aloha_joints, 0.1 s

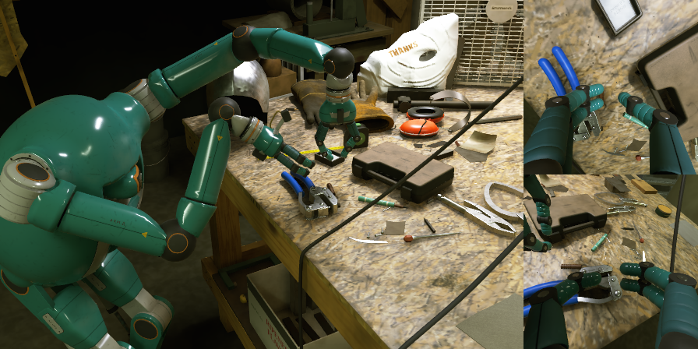R joints 89 -2 -23 99 -3 -105 107, 592 111 119, 79 20 -58, 39 -89 23, 23, tips 0 -21 130, 12 19 130, -12 20 130. L joints 140 61 -111 67 -60 87 51, 619 259 89, 0 2 -100, 92 39 0, 20, tips 0 19 145, 12 -18 146, -12 -18 146. Torso joints 378. Camera 884 -951 711, -32 82 -48, 94 34 -4
[2.450, 1.070, -1.929, 1.163, -1.048, 1.527, 0.892, 0.16, 0.000, 0.019, 0.145, 0.012, -0.018, 0.146, -0.012, -0.018, 0.146, 1.559, -0.036, -0.405, 1.733, -0.057, -1.839, 1.864, 0.18, 0.000, -0.021, 0.130, 0.012, 0.019, 0.130, -0.012, 0.020, 0.130, 0.378]

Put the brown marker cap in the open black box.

[2.433, 1.009, -1.918, 1.173, -1.042, 1.492, 0.962, 0.16, 0.000, 0.019, 0.145, 0.012, -0.018, 0.146, -0.012, -0.018, 0.146, 1.504, 0.013, -0.376, 1.920, 0.041, -1.927, 1.787, 0.18, 0.000, -0.021, 0.129, 0.012, 0.019, 0.130, -0.012, 0.020, 0.130, 0.377]
